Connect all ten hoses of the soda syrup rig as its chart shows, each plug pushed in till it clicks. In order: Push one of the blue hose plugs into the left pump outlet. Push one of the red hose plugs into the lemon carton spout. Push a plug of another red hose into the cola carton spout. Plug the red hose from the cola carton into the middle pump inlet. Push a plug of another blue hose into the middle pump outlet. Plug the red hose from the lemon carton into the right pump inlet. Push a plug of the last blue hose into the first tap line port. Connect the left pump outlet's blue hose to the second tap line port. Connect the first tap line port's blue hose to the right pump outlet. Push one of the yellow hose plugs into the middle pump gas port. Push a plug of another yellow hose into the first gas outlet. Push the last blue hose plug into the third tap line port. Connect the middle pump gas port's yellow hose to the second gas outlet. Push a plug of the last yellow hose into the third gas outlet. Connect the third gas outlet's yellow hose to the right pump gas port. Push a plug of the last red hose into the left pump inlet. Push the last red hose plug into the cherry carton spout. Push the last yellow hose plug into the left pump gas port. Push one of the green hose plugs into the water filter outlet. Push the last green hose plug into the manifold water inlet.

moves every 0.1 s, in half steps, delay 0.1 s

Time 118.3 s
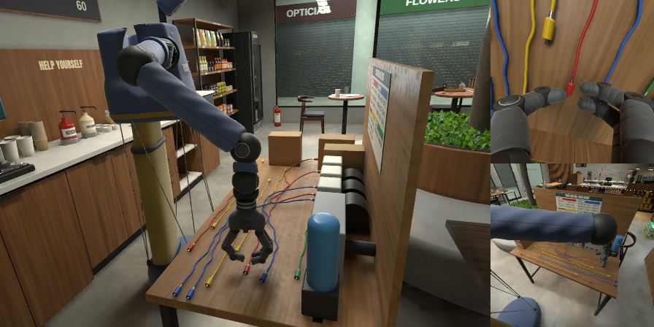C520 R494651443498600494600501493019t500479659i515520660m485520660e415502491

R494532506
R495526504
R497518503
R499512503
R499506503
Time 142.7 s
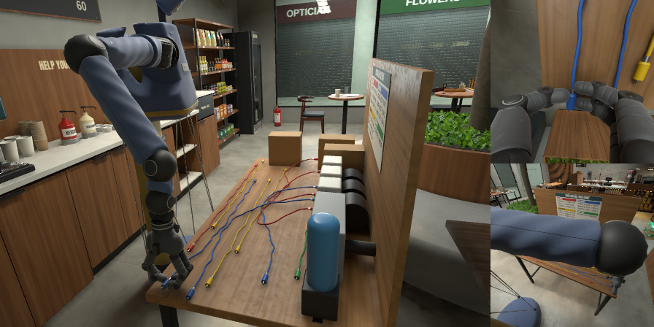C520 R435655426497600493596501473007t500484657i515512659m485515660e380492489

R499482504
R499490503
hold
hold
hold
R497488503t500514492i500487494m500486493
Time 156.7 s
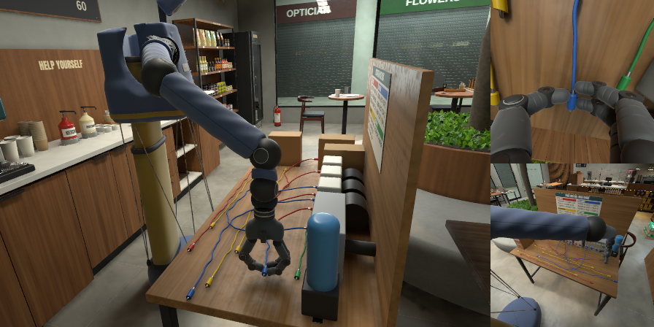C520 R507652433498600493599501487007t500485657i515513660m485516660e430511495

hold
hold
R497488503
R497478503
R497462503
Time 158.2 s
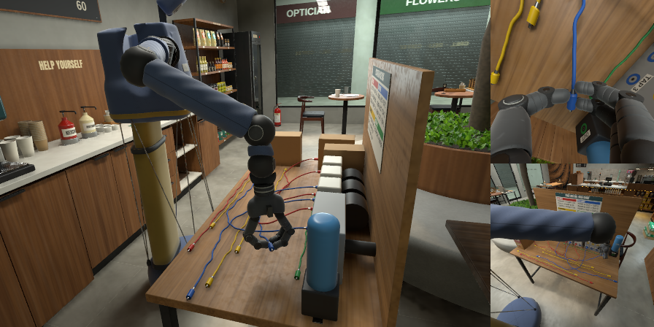C520 R512638444507600494596495527007t500485657i515513660m485516660e417502491

R523494554505446490500e502498499
R523498554506446492500e511496503
R525500553508444491500
R524504555508444493500
R523508554508446493500
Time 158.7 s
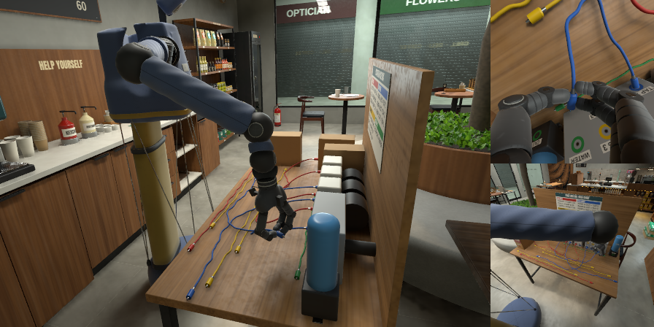C520 R519638458515599504571486569007t500485657i515513660m485516660e415500491

R522508550506450494500
R520508544507454496500
R522510537507462496500
R526516530505468496500
R531526520504478499500
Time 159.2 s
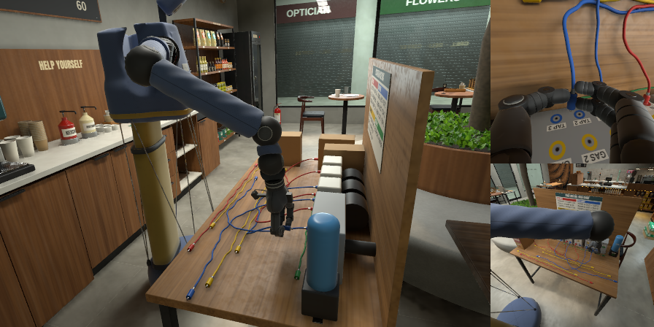C520 R525641470515597517534479592007t500485657i515512660m485516660e422503492

R543536516502486499500
R542538508
R537534503500498500500
R525522499
R515512502
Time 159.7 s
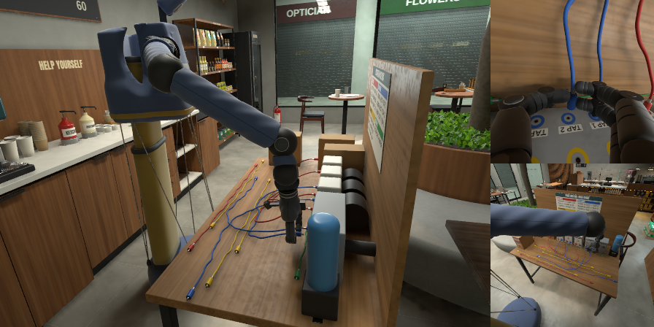C520 R535650473513597521523477595007t500485657i515512660m485516660e437509497

R504502501
hold
hold
hold
hold
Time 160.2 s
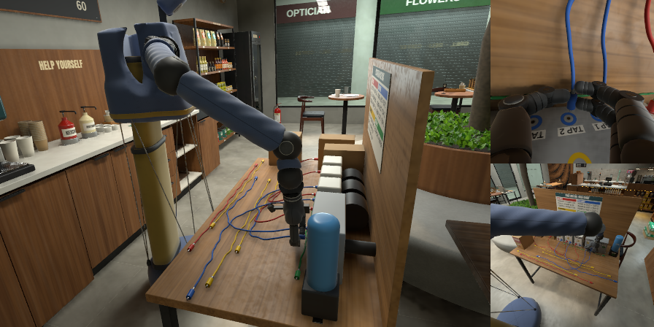C520 R538652472513597521523477595007t500485657i515513660m485516660e440511498

R501496502t500511494i500490494m500488494
R504496499499500498500t500517490i500485491m500483491
R509496495t500518489i500484491m500483490
R513494494m500483490
R515494495498500501500i500484491
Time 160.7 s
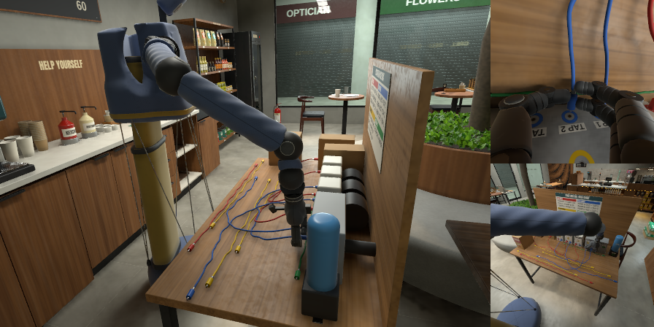C520 R539652471514597521523477595005t500486657i515512660m485516660e441511498

R514494498m500482490
R512496498
R511494496
R516494497
R520494496
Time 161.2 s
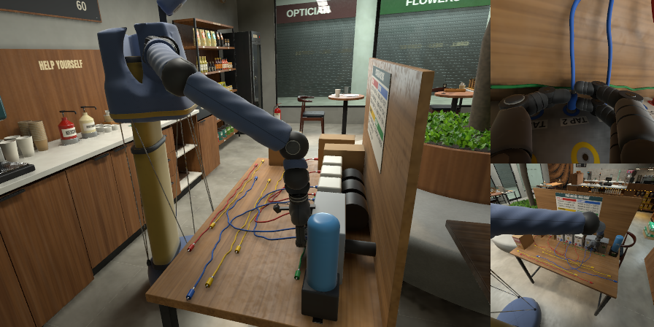C520 R542652470513597520523477595005t500486657i515512660m485516661e445512500

R522494495
R522494495
hold
R514496498
hold
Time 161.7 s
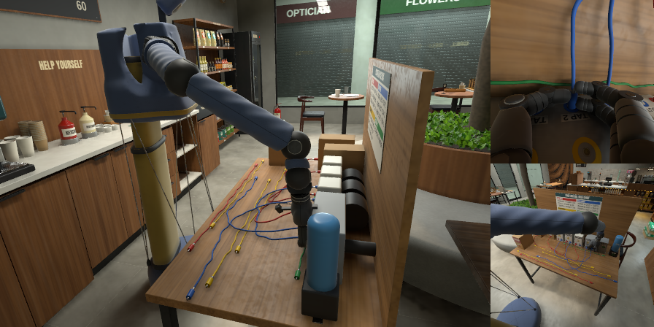C520 R544652470514597520523477595005t500486657i515512660m485516661e447513502

hold
R510496499t500515491i500486492m500484491
R507496502t500505496i500496496m500493495e522502510
R504496501t500493501i500507500m500503499
R501496504t500489502i500511501m500507500
R499496504t500488503i500511501m500508500
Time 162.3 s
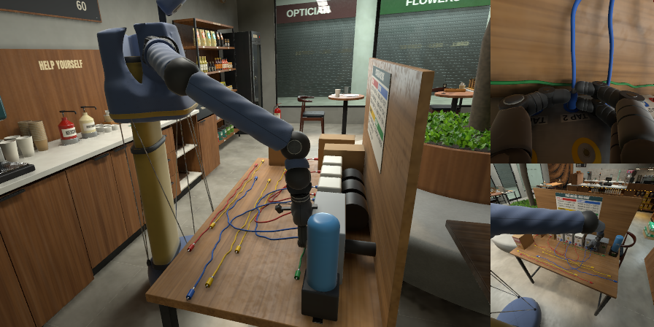C520 R544652470514597520523478595008t500485656i515514659m485517660e447512501

Rt500493502m500508501
Rt500498500i500502500m500506500
hold
hold
hold
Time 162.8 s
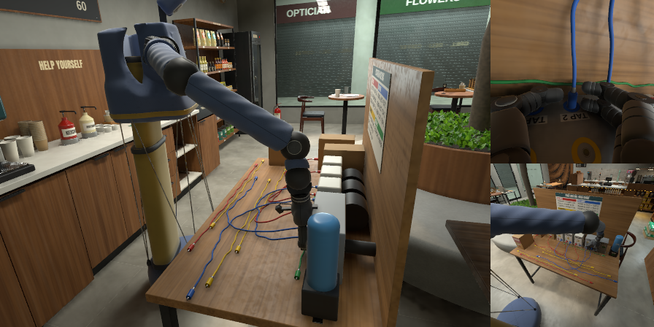C520 R544652470514597520523477595028t500475658i515524660m485526660e446512501

R496488501t500504500i500497500m500497500
R492480500m500496500
R483466499t500503500i500497500m500495500
R471456501t500499500i500499500m500501500
R455450504t500502499i500497499m500498499
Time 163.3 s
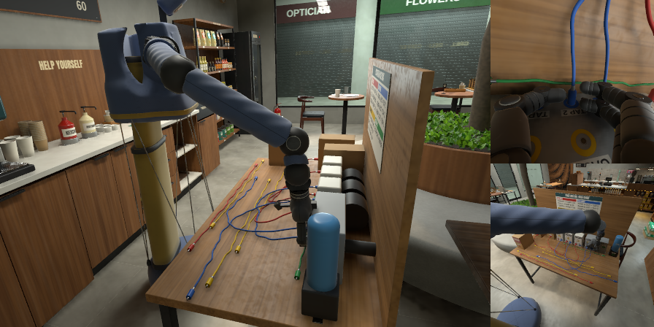C520 R542648469514597520523478595021t500478658i515521660m485523660e444510500

R443450512t500500501i500499500m500498500
R443458524500494500500t500503499i500497499m500496499
R453466538500488500500t500500501i500501501m500498501
R468478558501482502500i500501500
R480488576499476503500
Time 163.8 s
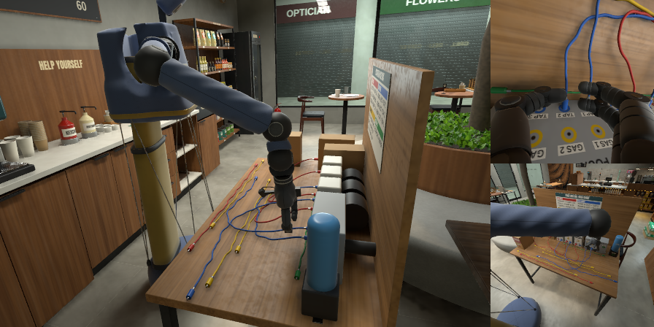C520 R530637474513597519518479596018t500479658i515519660m485520660e427502493

R484494597496468501500t500499500i500501500
R482494610496464501500
R479494622496460501500e506494500
R479494628496456501500
R480492630496456499500
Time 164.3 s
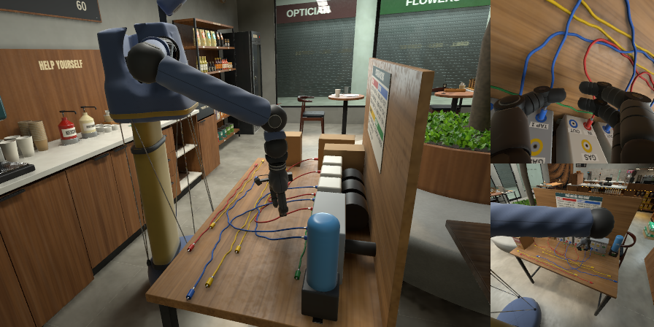C520 R525637501506598518488483598019t500478659i515520660m485520660e423500492

R478494632496456499500
R480496630496456499500
R480498632496456499500e536502508
R480498632496456499500
R480496630497458499500
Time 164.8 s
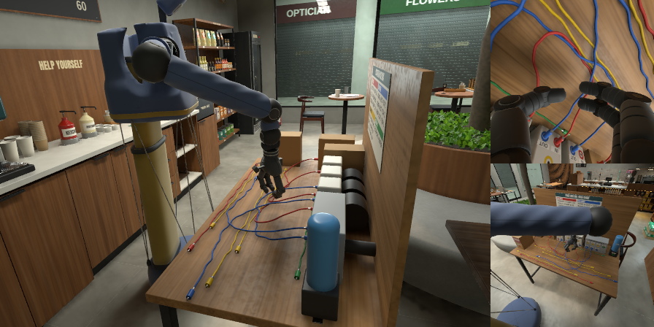C520 R520636535501599514450489586019t500478659i515520660m485520660e426500493

R478496631497456499500
R478496631497456497500
R480498630497456497500
R477500629497458497500e566512523
R478500631497456497500e573510527
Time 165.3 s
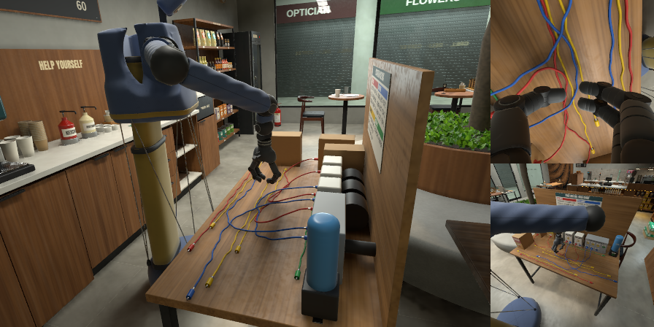C520 R514636568499600510420493560019t500478659i515520660m485520660e439503497

R480500630497456497500e577516531
R478506631499456496500e581524540
R477508629499458496500e585524545
R480508624498460494500
R480510617498462494500
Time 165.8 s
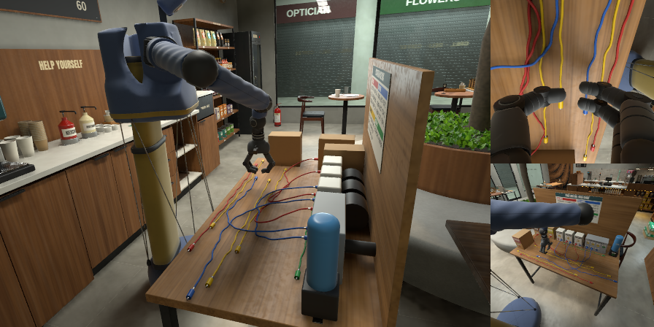C520 R508638601500600507403498526019t500478659i515520660m485520660e460507507

R483508600501466496500
R484508584501472497500e557518543
R487512565501478497500e542518535
R491518547499484498500e529522525
R494532527e513528515
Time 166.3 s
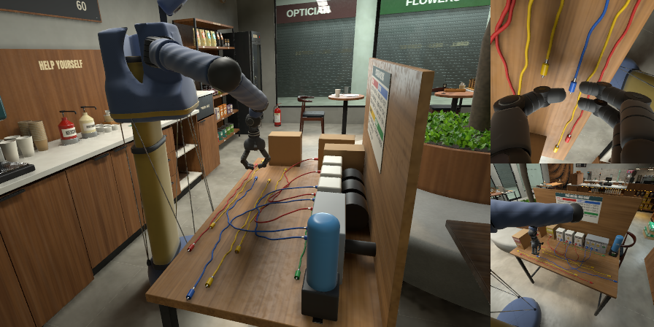C520 R505642623501600506400501500019t500478659i515520660m485520660e479514520

R496538514500496500500e505524509
R497534505e498516501
R498520501
R499508503
hold
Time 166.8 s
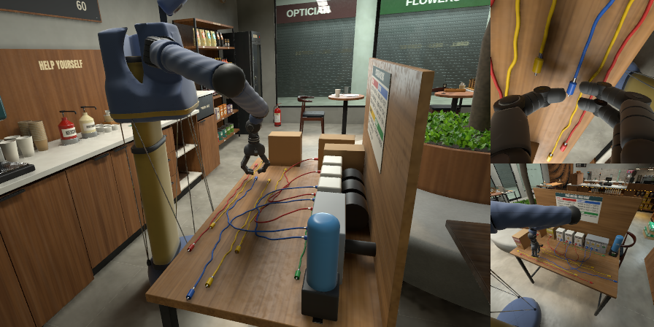C520 R504650625501600506400501497019t500478659i515520660m485520660e482519524

hold
hold
R498504501502504499500
R500512500502506499500
R500524500500508500500
R501530502500510500500
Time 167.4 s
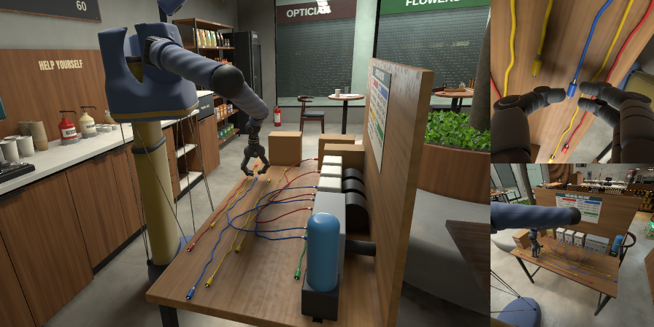C520 R505652625501600507400501499019t500478659i515520660m485520660e481520524

R501530502499510498500
R503520501499506498500
R504510501500508500500
R510500499502510499500
R512498498502510499500
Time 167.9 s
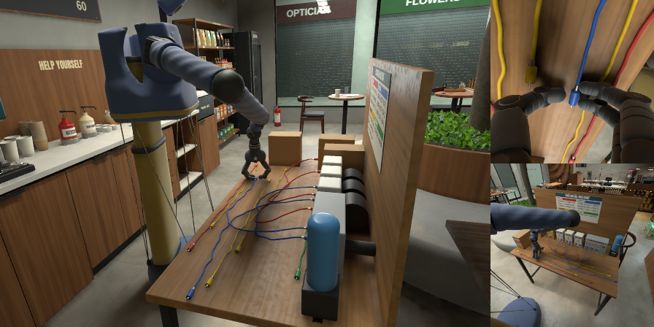C520 R506658625502600507400501508019t500478659i515520660m485520660e481525525

R510498499500510500500
R510498499500512500500
R510498499499512498500
R510502497499510498500
R506506498500508500500
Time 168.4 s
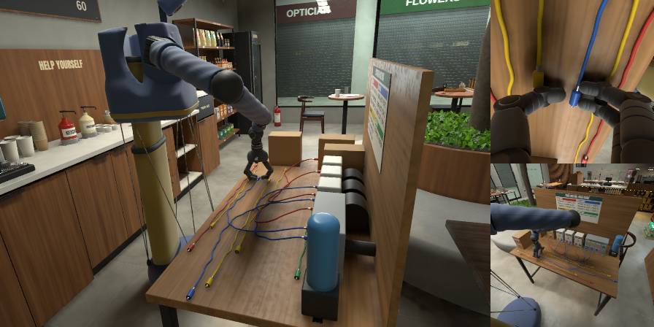C520 R509658624503600507402502517019t500478659i515520660m485520660e480525524

R500508500
R497510503
R497508503
hold
Ri500501502
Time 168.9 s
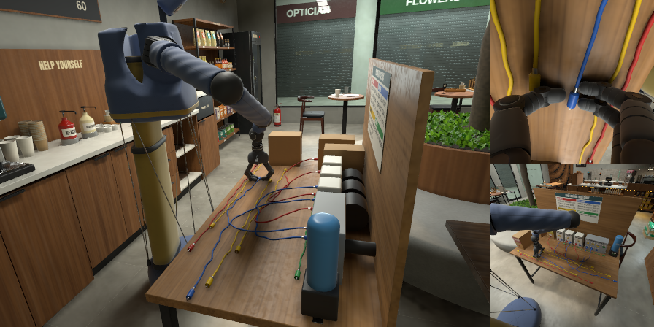C520 R510660624503600507402501520019t500479658i515519658m485520660e480526525

hold
Rt500502500i500500502m500497499
Rt500505501i500497502m500495500
Rm500495500
Rt500504500m500495500
Rt500499500i500497501m500495500
Rt500498500i500496501m500500499
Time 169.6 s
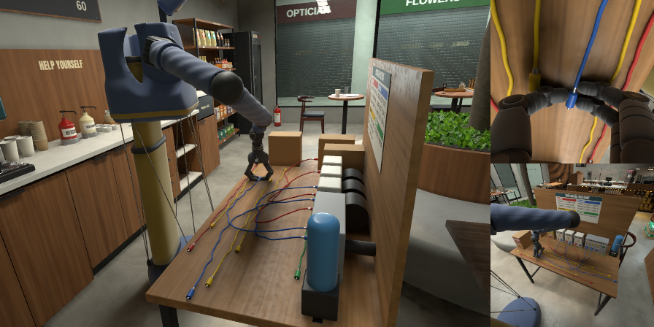C520 R510660624503600507402501520011t500483659i515517659m485516660e480526525

hold
hold
Rt500501500i500501501m500499500
Rt500505498i500498500m500495499
Rt500509496i500495498m500492497
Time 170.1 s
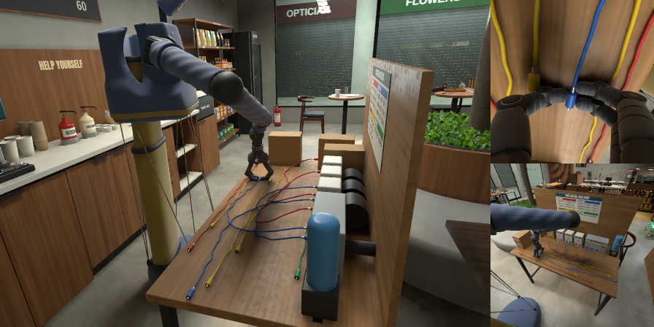C520 R509660624503600507402501520011t500482658i515515658m485516660e480526525

Rt500510495i500493498m500491496
Ri500493498
R499498503m500491496
R499492503i500493498
R498482501t500509495
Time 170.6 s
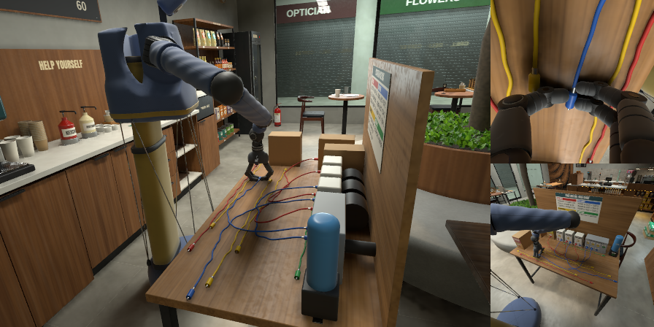C520 R510660624503600507402501520008t500484657i515514658m485514660e480526525

R498472501e498482494
R497466503
R499466503
R499472503
R498480501
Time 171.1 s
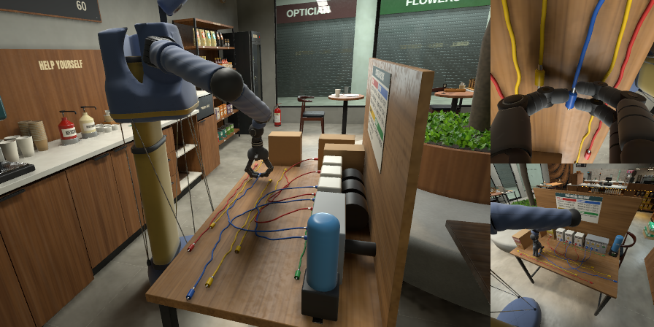C520 R510654624503600507402502520007t500484657i515514659m485514660e480522523

hold
hold
hold
hold
R499488503
R499478503t500515492i500488495m500486493
